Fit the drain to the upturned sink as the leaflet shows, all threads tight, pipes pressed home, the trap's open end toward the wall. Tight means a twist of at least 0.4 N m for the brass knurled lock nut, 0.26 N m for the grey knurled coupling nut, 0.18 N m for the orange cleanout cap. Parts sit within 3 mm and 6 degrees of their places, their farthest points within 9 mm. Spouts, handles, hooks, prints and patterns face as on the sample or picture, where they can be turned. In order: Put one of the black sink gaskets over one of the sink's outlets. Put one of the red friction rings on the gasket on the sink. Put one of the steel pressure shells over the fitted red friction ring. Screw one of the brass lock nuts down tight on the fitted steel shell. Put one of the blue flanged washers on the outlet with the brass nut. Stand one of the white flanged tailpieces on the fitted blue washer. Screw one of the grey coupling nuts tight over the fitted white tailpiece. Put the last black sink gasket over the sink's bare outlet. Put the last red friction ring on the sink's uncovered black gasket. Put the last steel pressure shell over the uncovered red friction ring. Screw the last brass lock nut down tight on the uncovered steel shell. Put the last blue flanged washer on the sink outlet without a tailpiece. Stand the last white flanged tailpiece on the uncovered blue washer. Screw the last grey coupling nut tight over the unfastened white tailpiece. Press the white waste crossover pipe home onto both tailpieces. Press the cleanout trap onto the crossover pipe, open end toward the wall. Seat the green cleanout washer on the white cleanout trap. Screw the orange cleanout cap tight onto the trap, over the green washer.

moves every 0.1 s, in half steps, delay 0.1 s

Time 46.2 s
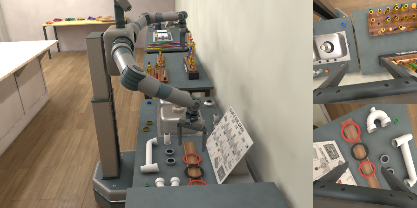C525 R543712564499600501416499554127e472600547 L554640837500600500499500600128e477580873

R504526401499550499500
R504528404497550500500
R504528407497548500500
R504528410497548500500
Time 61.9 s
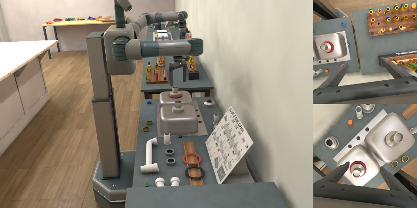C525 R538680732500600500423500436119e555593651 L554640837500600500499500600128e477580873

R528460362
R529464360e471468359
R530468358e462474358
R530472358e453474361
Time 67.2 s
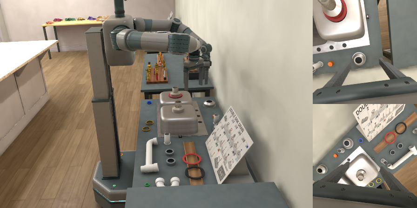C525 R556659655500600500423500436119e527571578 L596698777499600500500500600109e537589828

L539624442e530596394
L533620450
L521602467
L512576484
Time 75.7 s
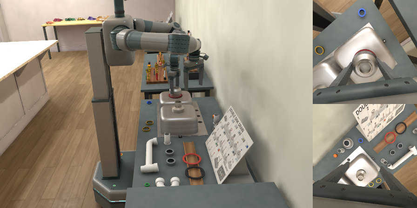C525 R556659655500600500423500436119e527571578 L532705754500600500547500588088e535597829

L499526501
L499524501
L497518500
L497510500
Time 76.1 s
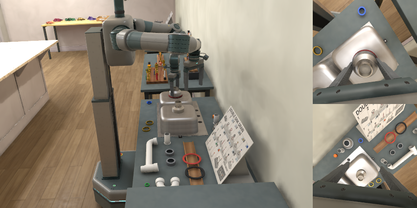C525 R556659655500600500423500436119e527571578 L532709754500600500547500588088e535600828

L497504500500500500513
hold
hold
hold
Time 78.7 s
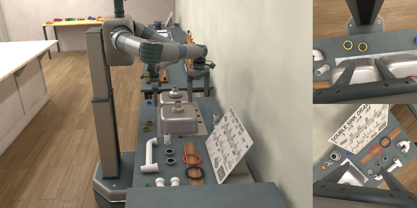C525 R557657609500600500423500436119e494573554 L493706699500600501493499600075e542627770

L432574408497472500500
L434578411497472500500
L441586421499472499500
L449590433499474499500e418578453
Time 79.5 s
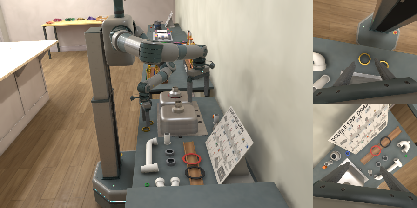C525 R557657609500600500423500436119e495573554 L477732676500600501467499595075e519654748

hold
hold
hold
hold
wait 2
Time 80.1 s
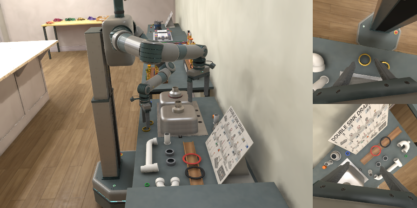C525 R557657609500600500423500436119e495573554 L477733676500600500467500595075e517655749

R497498506 L500500503
hold
R497498506
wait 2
R497496503
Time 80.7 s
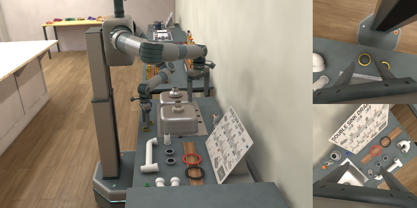C525 R557657610500600500423500436119e495573554 L477733676500600500467500595075e517655749

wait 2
L497508500
L496520498
L494538500
L494548500
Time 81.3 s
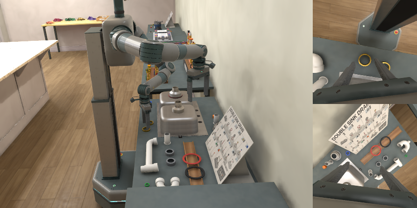C525 R557657610500600500423500436119e495573554 L477735676500600500467500595075e517656749

L496548501
L499536501
L499520501
hold
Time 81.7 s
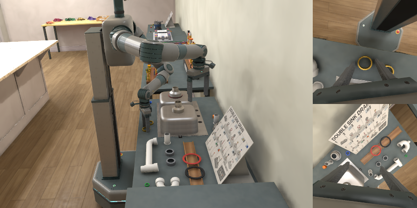C525 R557657610500600500423500436119e495573554 L476743675500600500467500595075e514658749

hold
hold
L499500501500500500460
L499498501500500500460
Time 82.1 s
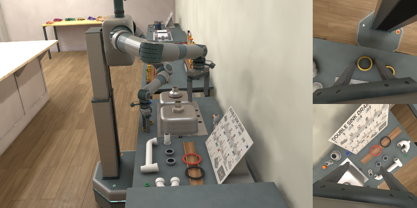C525 R557657610500600500423500436119e495573554 L476743675500600500467500595074e513659750

L499498501500500500460
L499498501500500500490
L499498501500500500490
L499498501500500500490
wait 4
L499484501e510490496
L499466501e516486496
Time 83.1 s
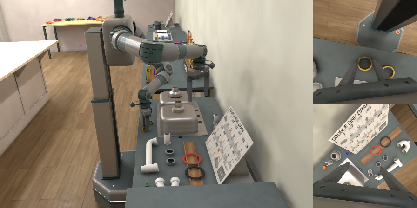C525 R557657610500600500423500436119e495573554 L476743676500600501467499595056e513659750

L501436504500498500500e525478501
L505410512500494500500e534472507
L517392528500486500500e543466523
L528384545500480500500e547464539
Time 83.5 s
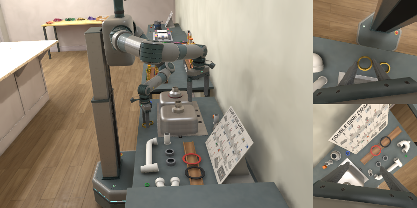C525 R557657610500600500423500436119e495573554 L477733676500600500466500594056e517656750

L540388561500476500500e547464557
L549394571500472500500e547464571
L557406583501470499500e546464583
L563414589501470499500e543462591
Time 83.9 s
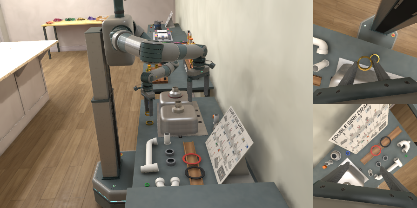C525 R557657610500600500423500436119e495573554 L484715686500600499453500588056e524650758

L564422593501470499500e538460601
L567428596500470500500e532456609
L569434599501470501500e526454614
L571440601501470501500e520450620
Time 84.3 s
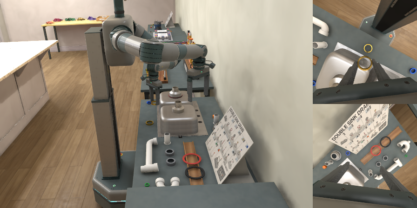C525 R557657610500600500423500436119e495573554 L495702701500600499438500579056e531644775

L572444605501470499500e513448624
L573448606501468499500e505446626
L575454608501468499500e496444631
L575460608500466500500e486442632
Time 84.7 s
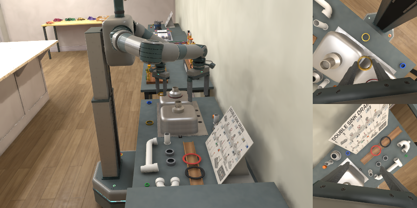C525 R557657610500600500423500436119e495573554 L507693718500600500425500567056e533636795

L576464609500466500500
L576470609500466500500
L577478611501464499500
L576490609501462499500
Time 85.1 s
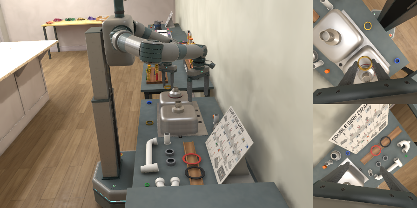C525 R557657610500600500423500436119e494573554 L520687736499600499414500551056e530626817

L569510602501462499500
L557528586500466500500e450478576
L537540558501476499500
L518542532
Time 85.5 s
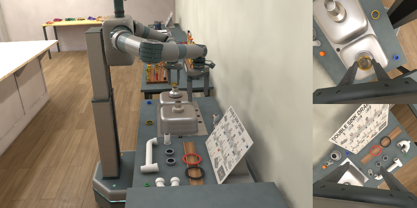C525 R557657610500600500423500436119e494573554 L531689751499600500405499532056e521621834

L505530512
hold
hold
hold
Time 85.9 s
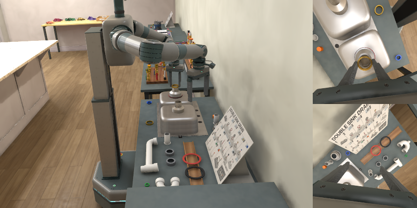C525 R557657610500600500423500436119e494573554 L533694754500600501404500529056e518622837

hold
L499498501
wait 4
L497504500
L497510500
L497514500
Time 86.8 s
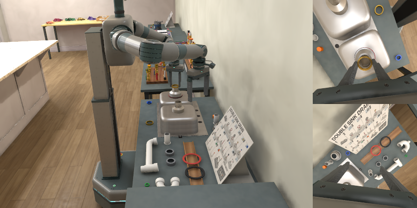C525 R557657610500600500423500436119e494573554 L533694754500600501404500529056e518622837

L499512501
L499508501
hold
hold
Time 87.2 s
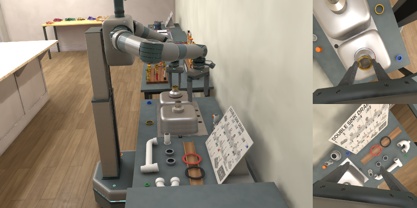C525 R557657610500600500423500436119e494573554 L533696754500600501404500529056e518623837

hold
L499504501
L499512501
L499518501
L499518501
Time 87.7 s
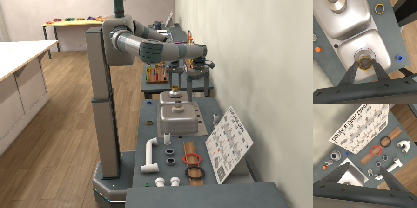C525 R557657610500600500423500436119e494573554 L533698754500600501404500529056e518624837

L499516501
L497514500
L497510500
L499504501499500499500
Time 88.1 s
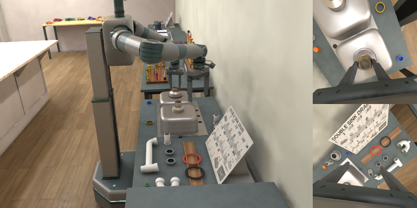C525 R557657610500600500423500436119e494573554 L533701754499600501404499529056e517625836

hold
hold
L499504501499522499500
L499504501499548499500e511484500
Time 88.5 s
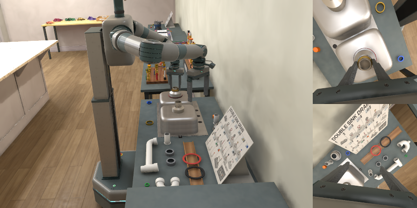C525 R557657610500600500423500436119e495573554 L533701754500600501404499529056e517625836

L499504501499584499500
L499504501499612499500
L499504501497630500500e524460497
L499504501497638500500
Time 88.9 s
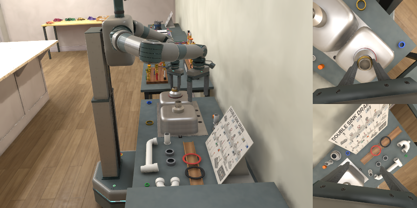C525 R557657610500600500423500436119e495573554 L533701754500600501428500569056e519622836

L499504501499640501500
L499504501499640501500e527456494
L499504501499642501500
L499504501499642501500
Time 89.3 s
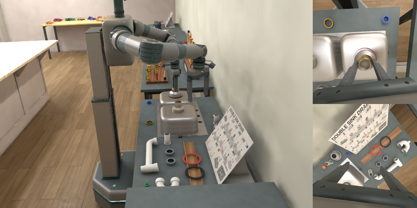C525 R557657610500600500423500436119e495573554 L533701754500600501499499600056e523615836

L499504501499642501500e527454488
L499502501500642500500
L499502501500642500500
L499502501500640500500e529450481
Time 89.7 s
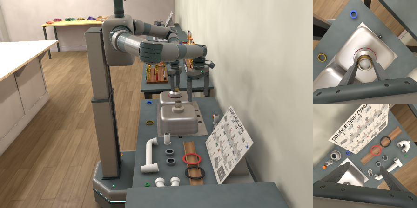C525 R557657610500600500423500436119e495573554 L533701754501600500571499570056e528607834

L499502501500640500500
L499502501500640500500
L499502501500642500500
L499502501500642500500e530450470
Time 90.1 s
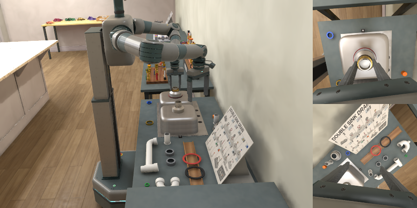C525 R557657610500600500423500436119e495573554 L533701754501600500600499499056e532599831

L499502501500642500500
L499502501500642500500
L499502501500642500500
L499502501501642499500e532446455
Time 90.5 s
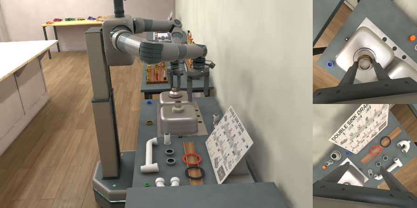C525 R557657610500600500423500436119e495573554 L533701754500600499568499427056e537591827

L499502501501642499500
L499502501501642499500
L499502501501640499500
L499502501501640499500
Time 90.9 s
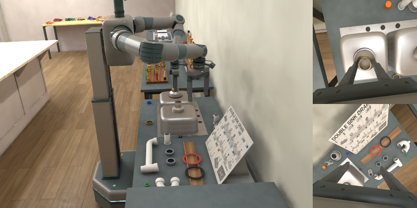C525 R557657610500600500423500436119e495573554 L533701754500600499495499400056e542581820

L499502501501642499500
L499500501501638499500e526448430
L499500501501620499500e518464451
L499500501501594499500e510484472
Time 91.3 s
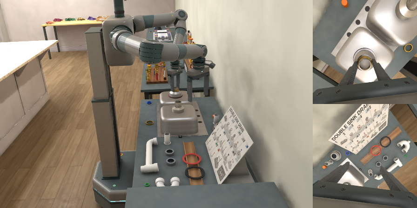C525 R557657610500600500423500436119e494573554 L533701754500600500426500433056e546572810

L499500501501558499500
hold
hold
L499500501499504499500
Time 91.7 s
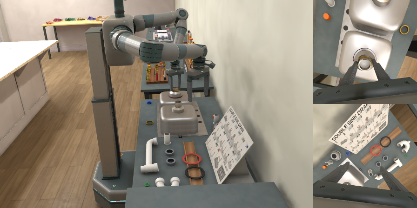C525 R557657610500600500423500436119e494573554 L533701754499600500408500461056e547569807

hold
hold
hold
L499500501500500500511
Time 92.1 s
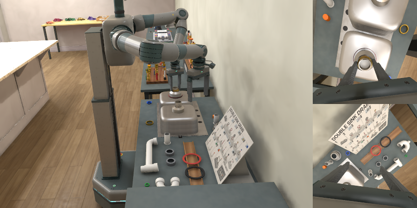C525 R557657610500600500423500436119e494573554 L533701754500600500408500462056e547569807

hold
hold
L499500501
L497500500499488499500e494520517
L497500500499466499500e482546549
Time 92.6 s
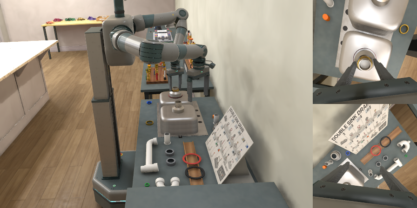C525 R557657610500600500423500436119e494573554 L533701754499600500408499462067e547569807

L497500500500434500500e464586590
L497500503500402500500e443624615
L497500506500376500500e438628604
L498498507501364499500
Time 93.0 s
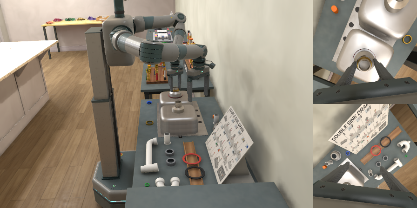C525 R557657610500600500423500436119e494573554 L533701753499600500423499436067e543581819

L500498506501360499500
L500498503501360499500
L500498500499358499500
L499500501499358499500
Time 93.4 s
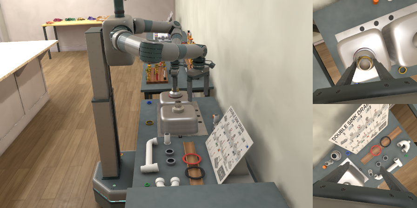C525 R557657610500600500423500436119e494573554 L533701754500600500491500400067e535595829

L499500501499358499500
L497500503500360500500
L499498501500360500500
L499498501500358500500e475542512
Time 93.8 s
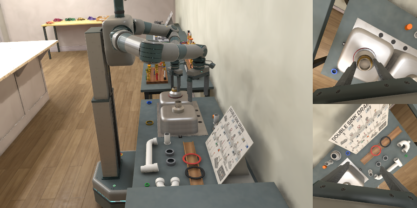C525 R557657610500600500423500436119e494573554 L533701754500600500566500425067e529604833

L499498501500358500500
L499498501500358500500
L497500500500358500500
L499500501500358500500
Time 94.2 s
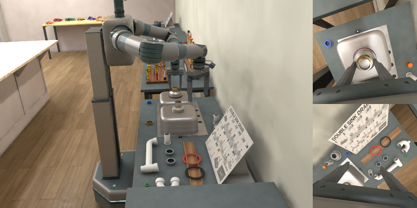C525 R557657610500600500423500436119e494573554 L533701754500600500600500496067e525611835

L497500503500360500500e476542500
L497498503500360500500
L497498500500360500500
L497498500500358500500
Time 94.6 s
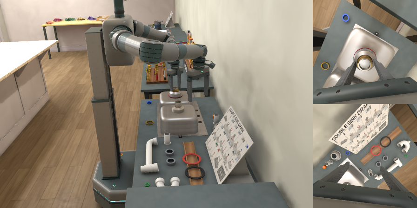C525 R557657610500600500423500436119e494573554 L533701754500600500572500569067e520619837

L499500501500358500500e476540498
L499500501500358500500
L499498501500358500500
L499498501500358500500
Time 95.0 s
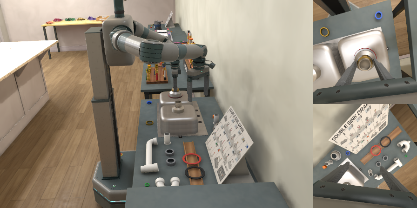C525 R557657610500600500423500436119e494573554 L533701754500600500499500600067e516626837

L499498501500358500500
L499500501500358500500e471546489
L499500501500372500500
L497500503501392499500
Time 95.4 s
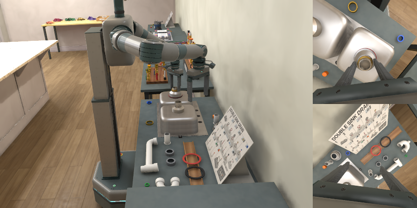C525 R557657610500600500423500436119e494573554 L533701754500600500427500568067e511634836

L497500503501424499500
hold
L499498501500482500500
hold
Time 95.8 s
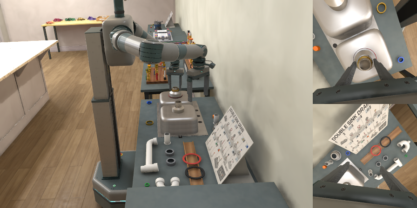C525 R557657610500600500423500436119e494573554 L533701754500600500403500524067e507639834

hold
hold
L499498501500502500460
L499498501500502500460
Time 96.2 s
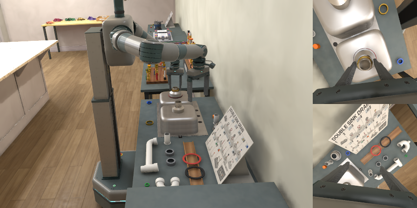C525 R557657610500600500423500436119e494573554 L533701754500600500402500522067e507639834

L499498501500500500460
L499498501499500499490
L499498501499504499490
L499498501500522500490
L499500501500548500500e515480505
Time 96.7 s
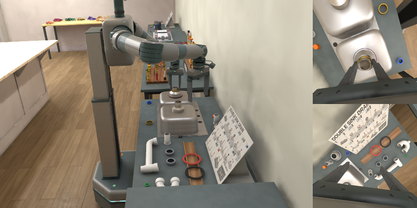C525 R557657610500600500423500436119e494573554 L533701754500600500403500523055e507639834

L499500501499582499500
L499500501499612499500
L499500501500630500500e532454508
L499500501500638500500
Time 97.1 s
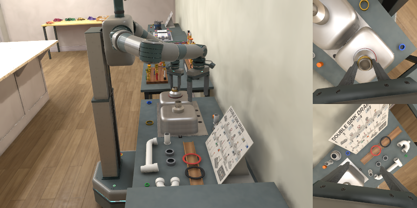C525 R557657610500600500423500436119e494573554 L533701754500600500424500565055e510635835

L499500501500640500500
L499500501500640500500
L499500501500642500500e530456503
L499500501500642500500
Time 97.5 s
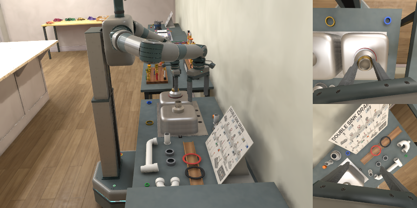C525 R557657610500600500423500436119e495573554 L533701754500600501494499600055e515628836

L499500501499642501500
L499500501499640501500e530452497
L499500501500640500500
L499498501500640500500
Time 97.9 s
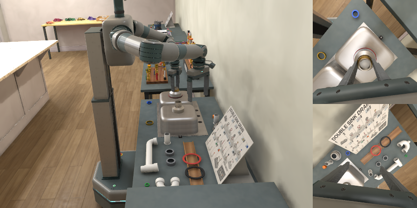C525 R557657610500600500423500436119e495573554 L533701754500600500568500573055e520620836

L499498501500642500500
L499498501500642500500
L499498501500642500500e530452489
L499498501500640500500
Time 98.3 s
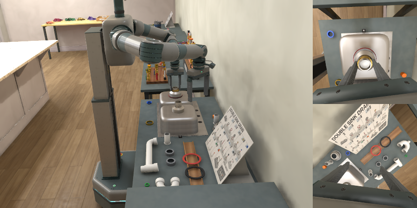C525 R557657610500600500423500436119e495573554 L533701754500600500600500502055e524613836

L499498501500640500500
L499498501500640500500
L499498501501642501500
L499498501500642500500e532448476
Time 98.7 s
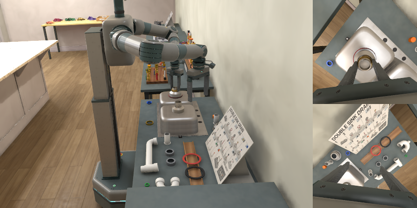C525 R557657610500600500423500436119e494573554 L533701754500600500571500429055e529605834

L499498501500642500500
L499498501500640500500
L499498501500640500500
L499498501500640500500
